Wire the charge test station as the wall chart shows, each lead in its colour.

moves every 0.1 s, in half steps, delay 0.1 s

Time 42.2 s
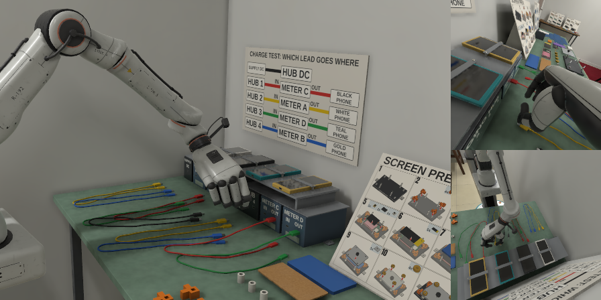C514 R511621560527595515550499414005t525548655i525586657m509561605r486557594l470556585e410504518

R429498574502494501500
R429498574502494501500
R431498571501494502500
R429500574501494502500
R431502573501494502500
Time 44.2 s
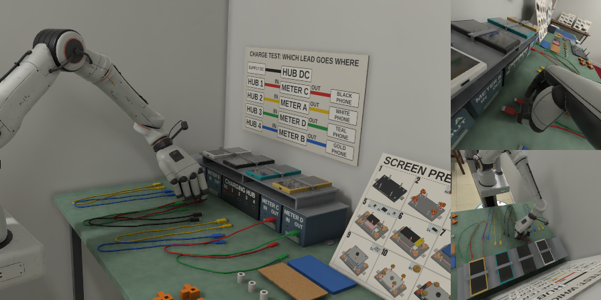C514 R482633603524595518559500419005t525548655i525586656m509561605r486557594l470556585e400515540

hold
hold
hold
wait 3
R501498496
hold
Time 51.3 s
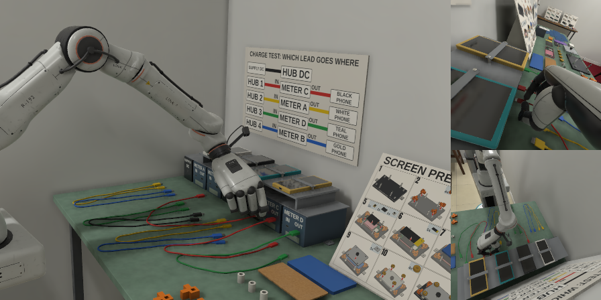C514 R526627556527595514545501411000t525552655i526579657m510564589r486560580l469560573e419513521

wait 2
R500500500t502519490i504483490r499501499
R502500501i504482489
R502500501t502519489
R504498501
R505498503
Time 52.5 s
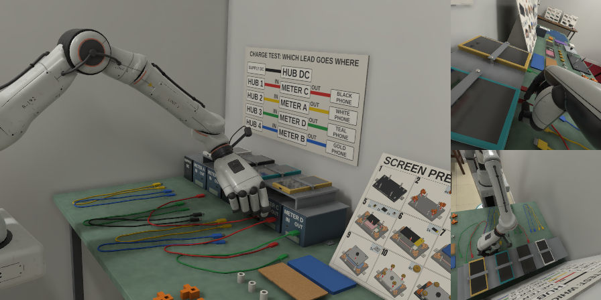C514 R528627557527595514544501410000t523552655i526579657m510564589r485561579l469560572e420514521

hold
R506492507
R508492508
R511492509
R511492509
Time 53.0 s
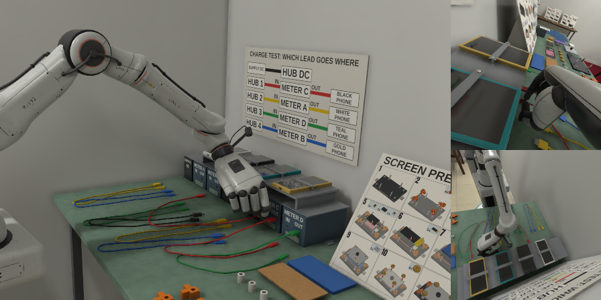C514 R528627557527595514544501410000t523552655i526580657m510564589r485561579l469560572e420515522

R508492508
hold
hold
Rt507519490
hold
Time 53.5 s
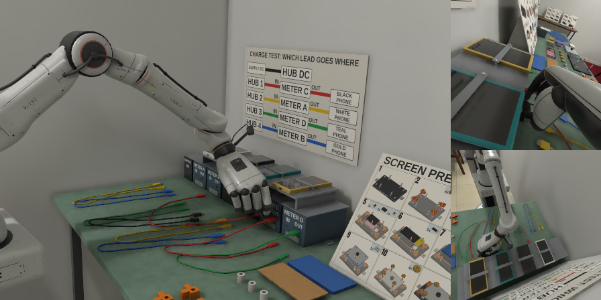C514 R529626558527595514544501410000t521552655i526580658m510564589r485561579l469560572e421515522

hold
R500498500t505515493i503486492
R499498496t502505498i501495498
Rt500499500i500501500
R497500497i499502500
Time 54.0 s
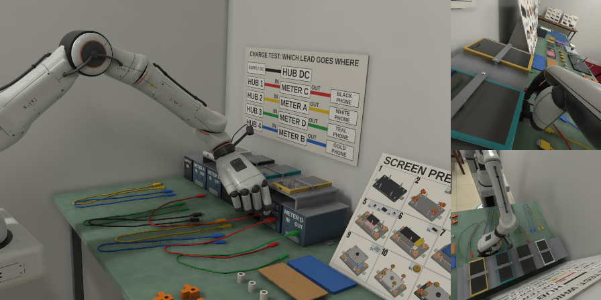C514 R529626558527595514545501411000t522552655i526579658m510564589r485561579l469560572e421515522

R488502493500502500500t500498500i500503500
R478504489t500497500i500503500
R476502488499504498500t501495500i500505500m500499505r500499502l500499502
R476502488t502497499i499504499m500498510r500497509l501497507
R485502492500502500500m499497511r500499507l501498505
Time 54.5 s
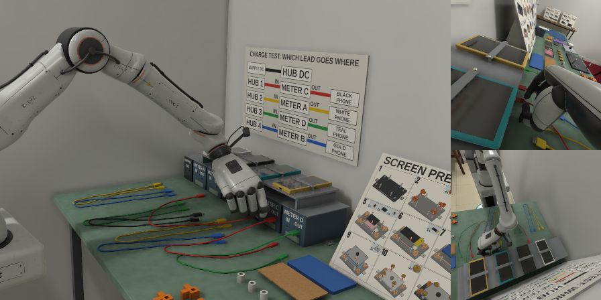C514 R526627556528595514543500410003t522549655i526583657m510564590r485561580l468560573e419513521

R495500497m499500509r500499504l501498507
Rm500500503r500500503l500500504
Ri500499500m500500503l500500502
Rm500500503r500500503l501500502
R498502499r500500503
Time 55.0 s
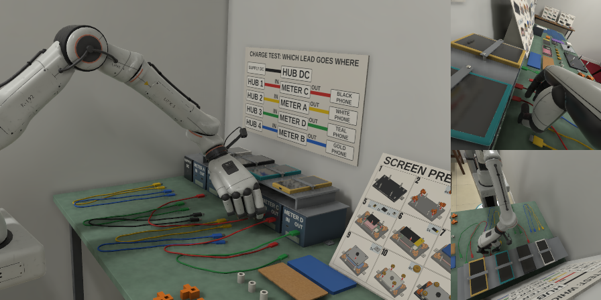C514 R524628555528595513542500409005t524547654i525586657m509561602r485558589l469557581e418512521

R498504501t501503501i501497500m500501502r500499504l501499503
R498502501500502500500t501505501i501495500
Ri501495499
Rt500504500i500495500
Rt500503500i500495500
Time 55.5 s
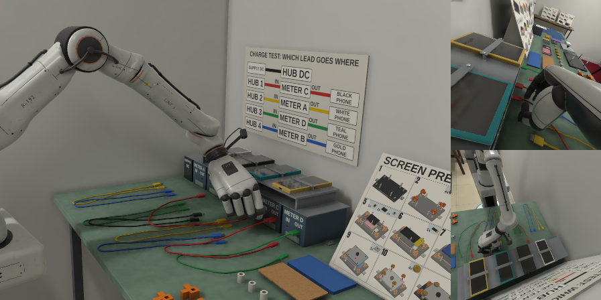C514 R524628555528595513542500409000t525552655i526581657m509562605r486557593l469556585e419513521

Rt500503499i500495500
Rt500504500i501495500
Rt500504500i501495500
Rt500504500i501495499
Rt500505499i501495498
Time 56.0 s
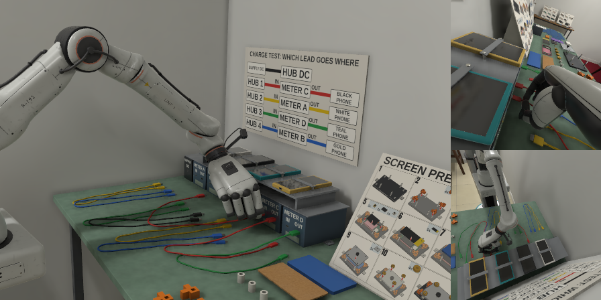C514 R524628555528595513542500409000t525556655i527575657m509562605r486557593l469556585e419513521

hold
Rt501506497i501493496m500500499r500500499l501500499
Rt501512493i502487492m500500496r500500496l501500496
Rt502517490i503482489m500500495
R504498501m500500495r500500496l501501496
R507498504m500500495r500501496l501501496
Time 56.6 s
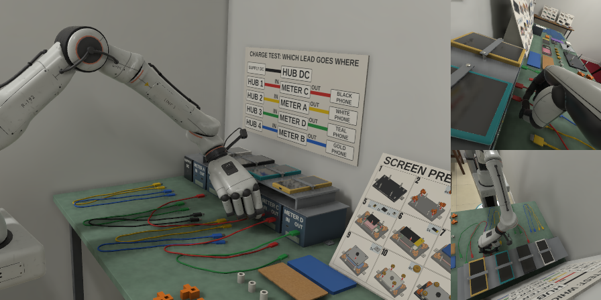C514 R524628555528595513541500409000t525557655i527574658m509562600r486557589l470556581e419513522

R510496506m500500496r500501496
R510494507m500500496r500501496l500501497
R508494506500498500500m500500496r500501496l500501497
Rm500500496r500501496l500501497
Rm500500496r500501496l500501497
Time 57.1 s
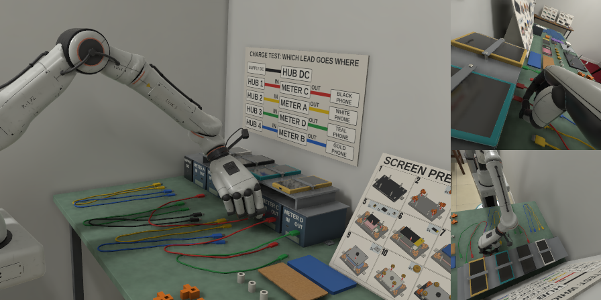C514 R525628556528595513541500409000t525558655i527574658m509562593r486558583l469558575e419514522

Rm500501496l500501497
Rr499502498l500501498
R510494506m500502498
R512492507r499502499
hold
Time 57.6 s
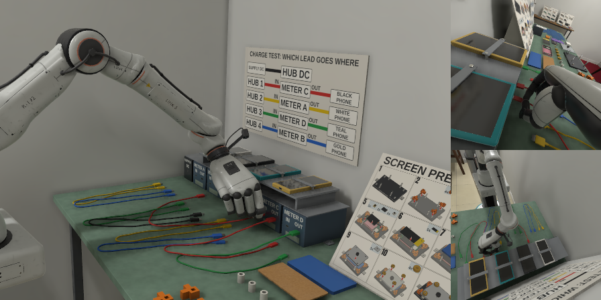C514 R526628557528595513542500409000t525558655i527574658m509564589r485560580l469559572e420514522

R502498501t502517490
hold
hold
hold
Rt502518490
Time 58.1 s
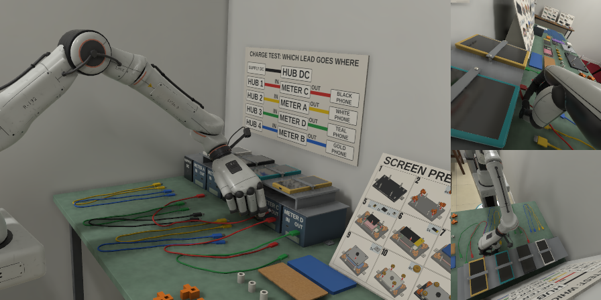C514 R526628557528595513542500409000t525557656i527574657m509564589r485561579l469559572e420515522

hold
Ri503483489
Rt502514491i503487491m500499502r500500501l501499501
R499498498t500503496i500498496m499499508r501496504l501499502
Rt500493499i499509499m499498513r501495509l502496508
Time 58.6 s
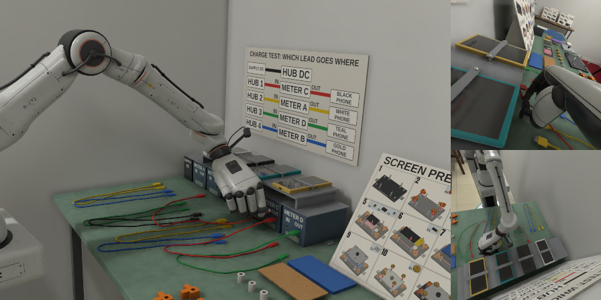C514 R526628557528595513542500409000t525557656i526574657m509564590r485560580l469559573e420515522

R501500496t500491499i499512500m500499508r500498508l501498507
R492500492t499490500i498511501m500500503r500500506l500499505
R479500485t500495500m500500503r500500503l500500502
R480498487t500499500i500501500r500500503l500500502
R490496493i500499500m500500503r500500503l500500502
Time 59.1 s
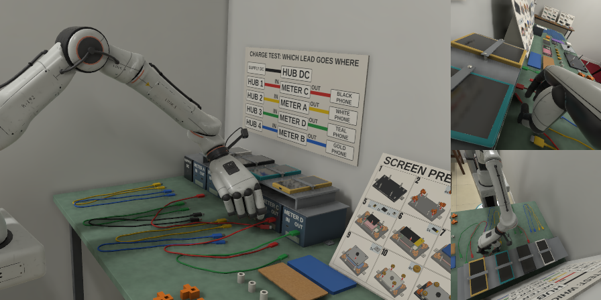C514 R524628555528595513542500409007t524547654i525587657m509562601r486557590l469556581e419513521

Rt500501500m500500503r500500503l500500503
Rm500500503r500500502
R498500499
R485498500500510500500
R469498502500524500500
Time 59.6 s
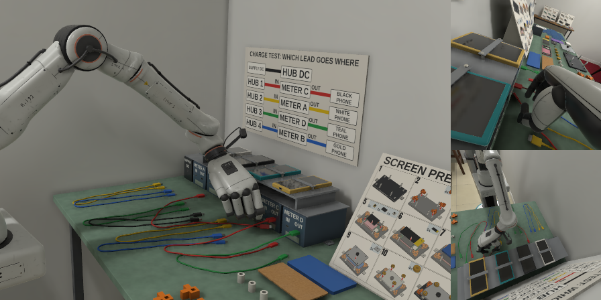C514 R523628554528595513541500409005t524548654i525586657m509562605r486557594l469556584e418512521

R468498505500532500500
R474500503500536500500
R474502503500532500500
R468504503500526500500
R473504501500516500500
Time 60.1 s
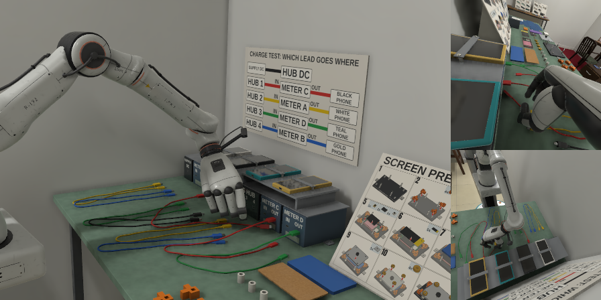C514 R515628555531595504513500401005t524548654i525586657m509562605r486557594l469556584e418516526

hold
hold
hold
hold
R515510500501500502500
R528520503
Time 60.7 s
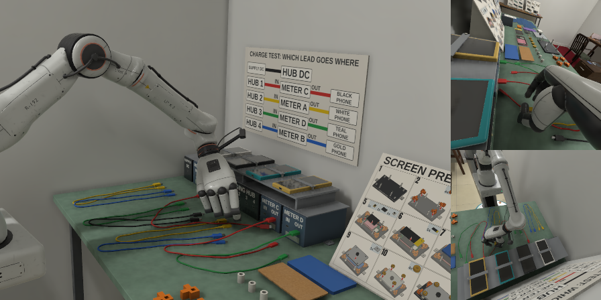C514 R513629556531595503508500400005t524548654i525586657m509562605r486557594l469556584e418517527

R528526503
R519522501500500500500
R508518498
R502512499
R499506498
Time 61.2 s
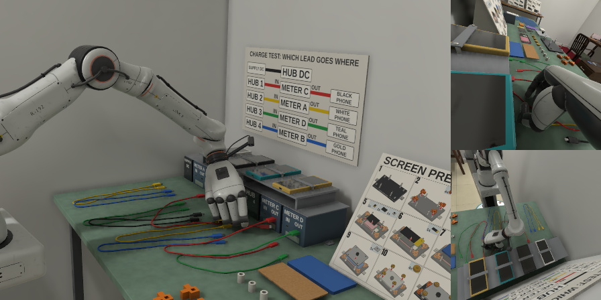C514 R519635556530595502508500400005t524548654i525586657m509562605r486557594l469556584e423524529

hold
hold
R498498499t500502500i500497500
Rt500504500i501495500
Rt500504500i501495500
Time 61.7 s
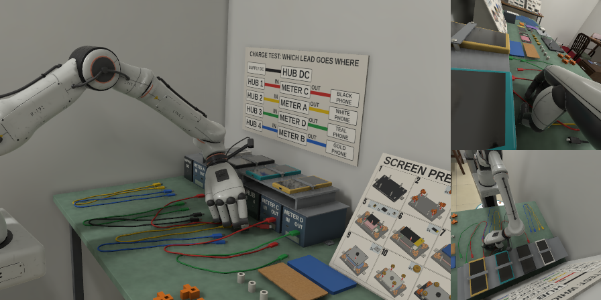C514 R518636556530595503508500400002t524549655i525584657m509562605r486557594l469556584e423524529

Rt500504500i501494500
Rt500503500i500495500
Rt500503500i500494500
Rt500503500i501494500
Rt500504500i501494499
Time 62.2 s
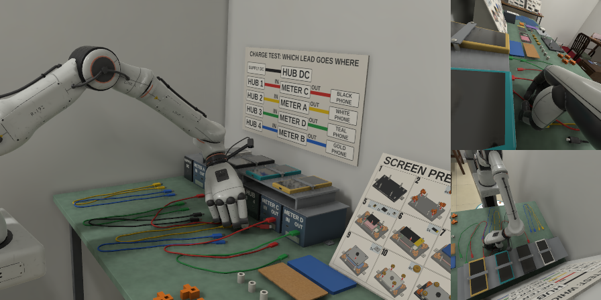C514 R518636556530595503508500400000t524554655i526577657m509562605r486557594l469556584e423524529

Rt500504500i501494499
Rt500505499i500495498
Rt500501499i500498498
Rt501506497i501493496m500500498r500501498l501500499
Rt501509495i502491494m500499495r500500496l501501496
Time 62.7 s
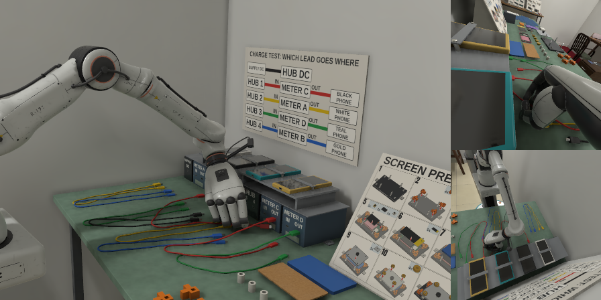C514 R518636556530595503508500400000t524555655i526574658m509562605r486557594l469556584e423524529

Ri502491495r500500496
R498498499t501508496m500500495r500500496l501501496
R490494501500496500500t501508496m500500495r500500496l501501497
R480490503500492500500t501509496r500500496l500501497
R470490504500484500500i502490494m500500496r499501496l500501497
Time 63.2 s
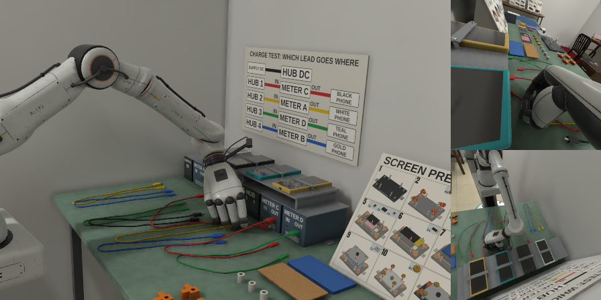C514 R517635557530595503510500401000t525556654i527573657m509561597r486557587l470558578e423523529

R462492506500476500500t501511495i502489493m500500496r499501496l500501497
R458494507500472500500t501512494i502488492m500500496r500501496l500501497
R460494505500472500500t501514493i502486491m500501496r500501496l500501497
R464494504500474500500t501516492i501485490
R468496505500478500500t501517491i501484489m500502498r499502498l500500498
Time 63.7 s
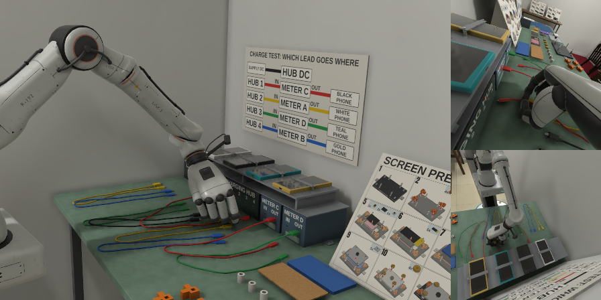C514 R506634559529595511535500406000t524556655i527573657m509562591r486558581l469559573e413510525

R480498503m500502498
Rr499502499
R499498498501500502500r500502499
hold
hold
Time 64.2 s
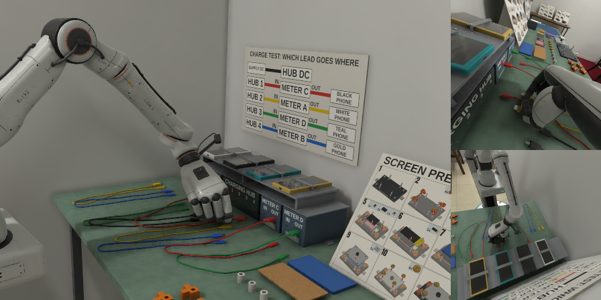C514 R504634560527595512540500408000t525556655i527573657m509564589r486561579l469559572e411508524

hold
hold
R501498498
hold
hold
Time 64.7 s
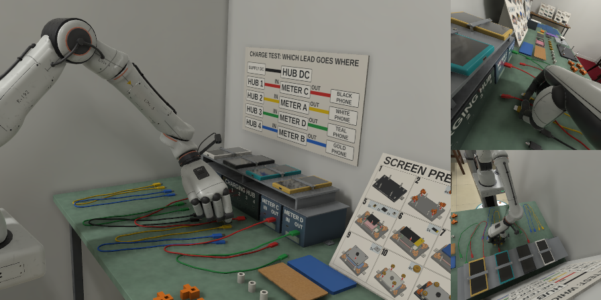C514 R504634559527595512540500408000t525556655i527573657m509564589r486561579l469559572e411508524

R499498498
hold
hold
R499502498
R499506498t502517491
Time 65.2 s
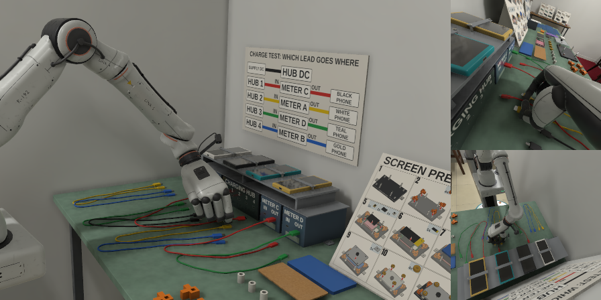C514 R504634559527595512540500408000t525556655i527573657m509564589r486561579l469559572e411508524

Rt501511493i502490493m500500503r500499502l501499502
Rt500500498i500503497m500497509r500497509l501498507
Rt500492500i499511499m499498514r500499509l501497511
Rt500490501i499513501r500498511
Rt500489502i499511502m500500507l501499506
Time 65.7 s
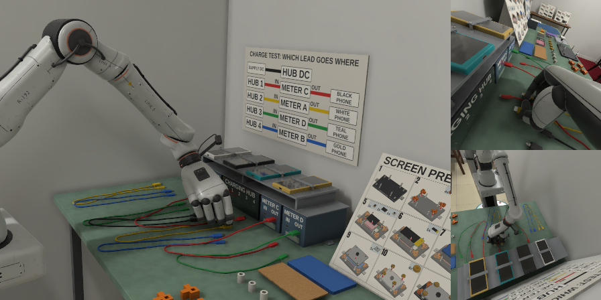C514 R504635559527595512540500408000t525553654i526581655m509561600r486559588l469556581e411509524

Rt499492501i499504500m500500503
Ri499500500m500500502
R499498498
R499490498
R502480499t500499501i500499500
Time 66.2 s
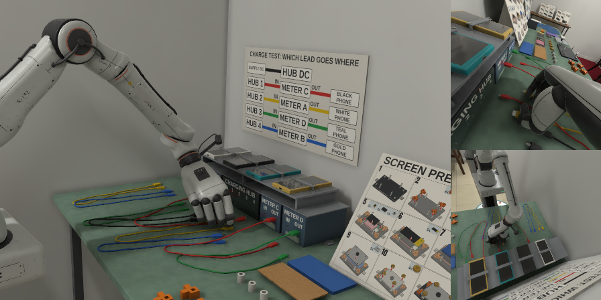C514 R504634559527595512540500408009t524544655i525587657m509561605r486558593l470556585e411509524

R513474501t500502500
R521476500t500504500
R515486500
hold
hold
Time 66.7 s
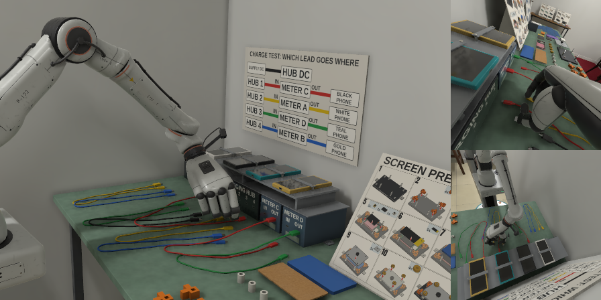C514 R507630560527595512540500408006t524547655i525587657m509561605r486558593l470556585e411508523

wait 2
R518504514499490498500
R535510528499482498500
R534516526501482498500
R526516518501486498500
R513518509
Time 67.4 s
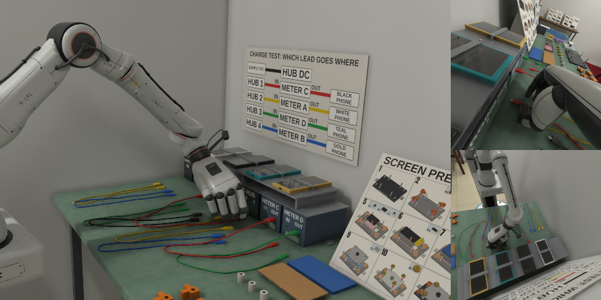C514 R513633565527595515550500413006t524547655i525587657m509561605r486558593l470556585e414512525

R505516503
R499510498
hold
hold
hold
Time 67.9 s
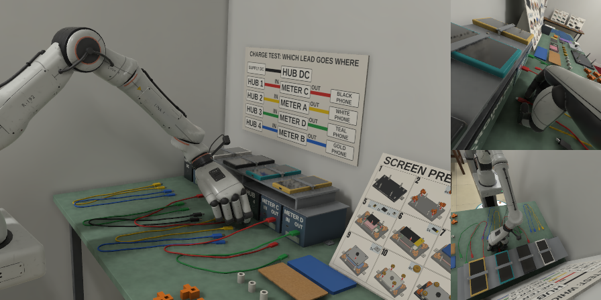C514 R515636566527595516552500414006t524547655i525587657m509561605r486558593l470556585e415513526

Rt501503500i501494500
hold
Rt500504500i501494500
Rt500503500i501494500
Rt500503500i501494500
Rt500501498i500497498
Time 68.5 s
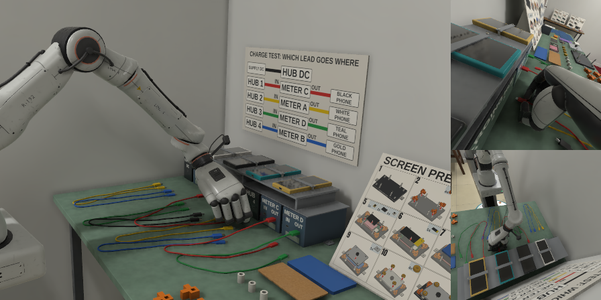C514 R515636566527595516552500414000t524551655i526581658m509562605r486558593l470556585e415513526

Rt500503498i500497497m500500498r500500498l500500498
Rt500505497i500495497m500500497r500500497l500500497
R498494499m500500496r500500497
R497484497r500500498l500501498
R495472497i501495498m500500498r500500498
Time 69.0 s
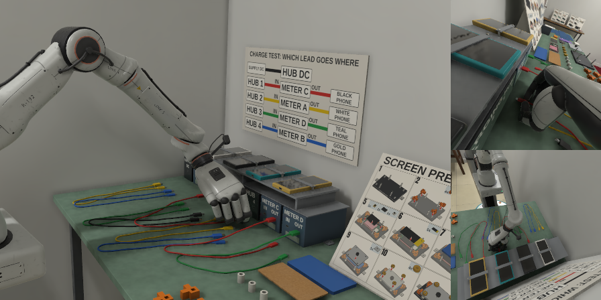C514 R515635566527595516552500414000t525552654i526578657m509562602r486557590l470556582e415512525

R495466497t500505499m500500498r500501498l501501498
R497470497i501494497m500500497r500501498l501500498
Rt500506498i501493496m500500496r500501497l501501497
Rt501506498m500500496r499501496l500501497
Rt501507497i502492495m500500496r499501496l500501497
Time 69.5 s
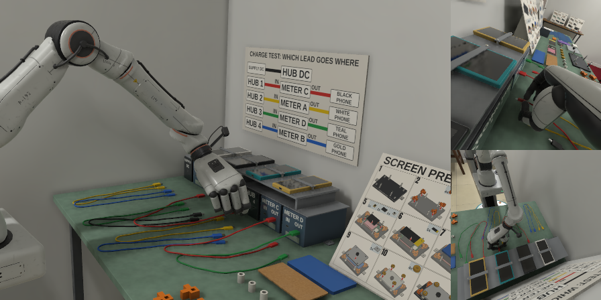C514 R514629565527595516552500414000t524552654i526578658m509562597r486558587l470557578e413510524

Rm500500496r500501496l500501497
R496504499493500496500m500500496r500501496l500501497
R494514500480500489500
R494522502478500488500i501490494m500501497r499501497l500501498
R495526504485500490500r499502498
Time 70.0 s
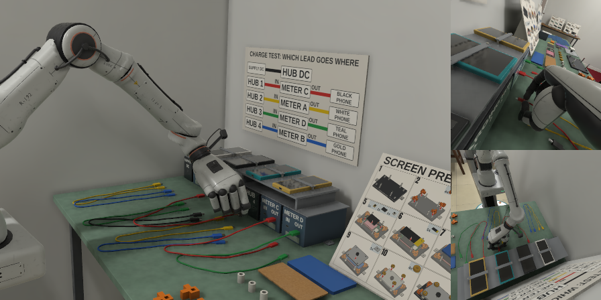C514 R514630565530595509552492415000t525553654i526579658m509562592r486560581l469559574e413512526

R498520501492500494500t500504499i501495497m500501499r500501499
Rt500501500i501500500m500499502r501499501l500499501
R499500498t500499500i500501500m500499502
Rt500498500i500502500
Rt500497500i500503500
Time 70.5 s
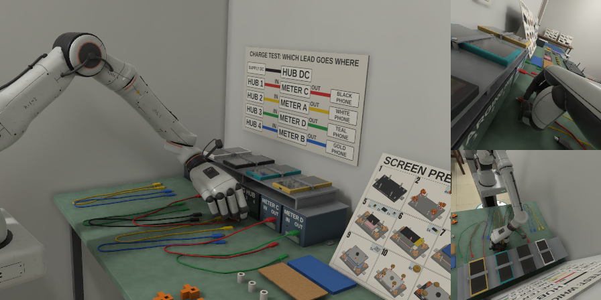C514 R513635565535594502551483416000t525553654i526579658m509562592r486559581l468559574e414516531

Rt500496500i500503500
Rt500495500i499506499m500499506r500498503l501498503
Rt500498500m500500509r500498509l501498505
Rm500500509l501499503
Rm500500503r499499505l502497504
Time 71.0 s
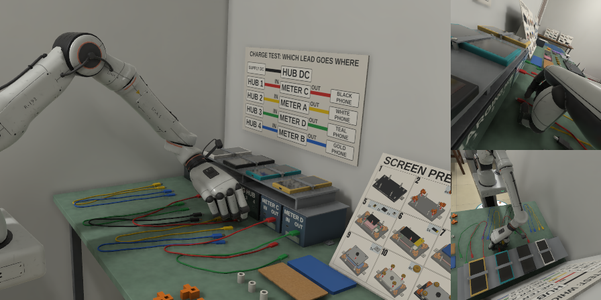C514 R513635565535594502551483416005t525547654i525586657m509561599r487557587l469557578e414516531

Rm500500503r499500503l501498504
Rm500500503r500500503
Ri500499500r500500503l500500502
Rm499501503r500500502l500500502
hold
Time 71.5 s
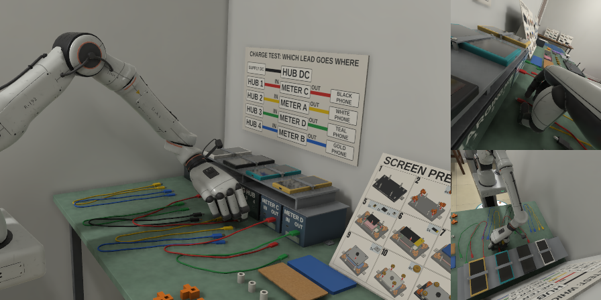C514 R513635565535594502551483416005t525548654i525587657m509561604r486557593l470554582e414516531

R498498499507502504500t500499500i500500499l500501502
R498496499519504509500
R499494498527506515500
R499496496530506517500
R500498494530506517500
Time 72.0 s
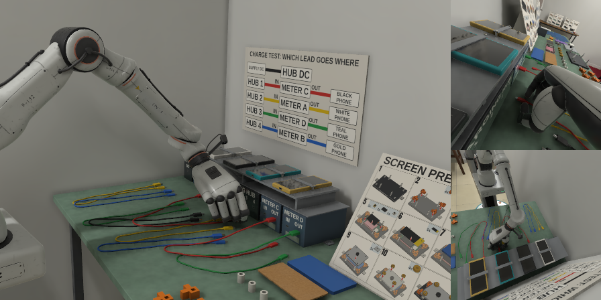C514 R513635566528595515548500412006t524547654i525587656m508562605r486557594l469555584e414513527

R500502494530506517500
R501498496523504514500
R501498496510500507500
hold
hold
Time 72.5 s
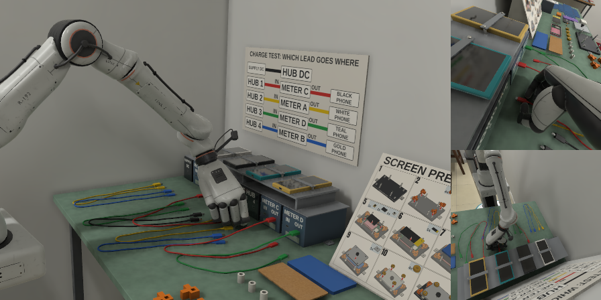C514 R513635566519593532544521413006t524547654i525587656m508562605r486557594l469555584e416509520

R498498499
hold
hold
R498498501
hold
R498498499
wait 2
R501498498509502504500
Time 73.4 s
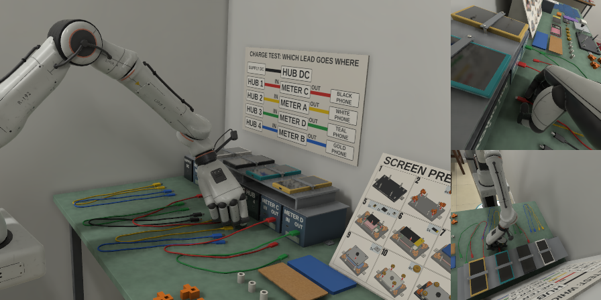C514 R512635566519593532544521413006t524547654i525587656m508562605r486557594l469555584e415509520

R503496495517504508500
R504494493519502509500
R502494493517502510500
R503496495512502507500
Ri499501501
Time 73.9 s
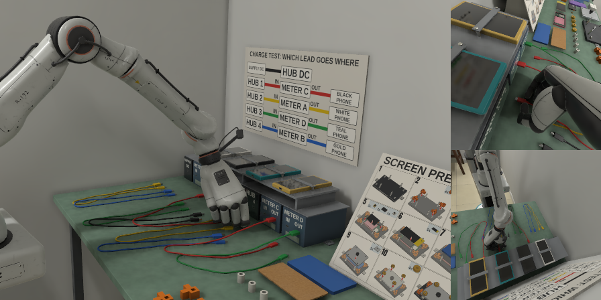C514 R513634566514589543541534415006t524547654i526586656m508562605r486557594l469555584e416507516

hold
Rt500503500i500499501
Rt500505500i501496500
Ri501495500
Rt500503500i501495500
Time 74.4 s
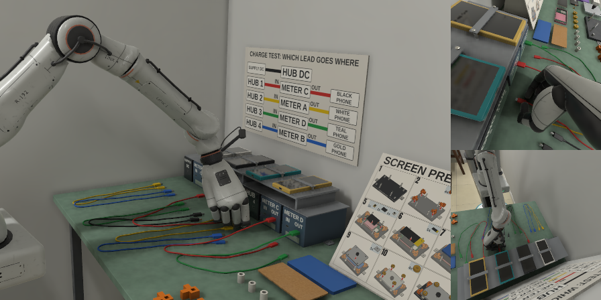C514 R513633566513589544540536416001t525550654i526584657m508562605r486557594l469555584e416507515

R498500501t500503500i501495500
Ri501495500
Rt500503500i500495500
Rt500498500i500496500
Rt501504498i500496498m500500498r500501499l501500499
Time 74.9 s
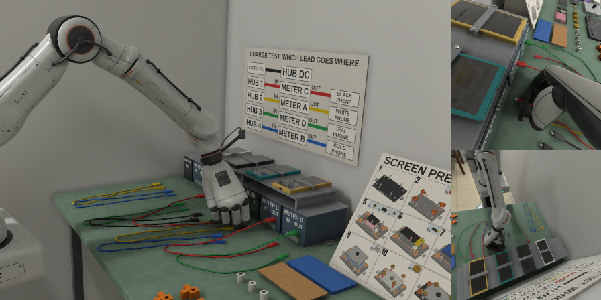C514 R513634566513589544540536416000t524553655i527576657m508562605r486557594l469555584e416507515

Rt501510495i501492494m500500495r500500496l501501496
R499496498t502517492i502486491r500500496
R499488498498500499500i502488493m500500495r500500496l501501496
R498480499493500496500m500500496r500500496l501501497
R496480501485500492500i498489494m501500496r500500496l501501497
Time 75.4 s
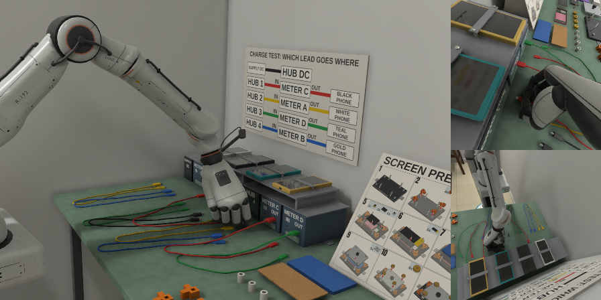C514 R513632566514589543540535415000t525558653i533571654m509562599r486557589l470556580e416507516

R497484503478500489500t501513494i496491495m501500496r500501496l500501497
R497486503473500487500i497490495m500500496r500501496l500501497
R497486503471500487500i501488494m500500496r500501496l500501497
R499486502473500487500t503514493m500500496r500501496l500501497
R499486502475500486500t503512494i502489494m500501496r499501496l500501497
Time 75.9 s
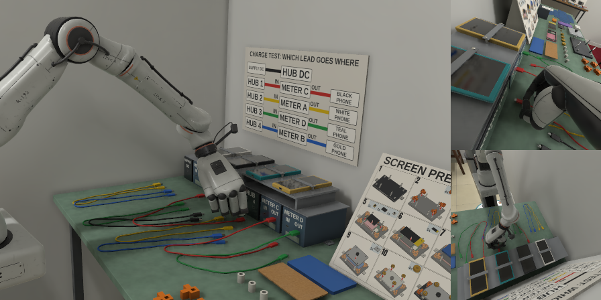C514 R513629565521594526543514411000t524558653i528572655m509562593r486558583l470558575e414508521

R498492501483502490500t501508496i499494496m500501496r499501496l500501497
Rt500502498i498499499m500501496r500501496l500501497
Rt500498500i499502501m500501497r500502498l499501498
Ri500502501m500500502r500502501l500500502
R498500499m500500504r500500502l500499502
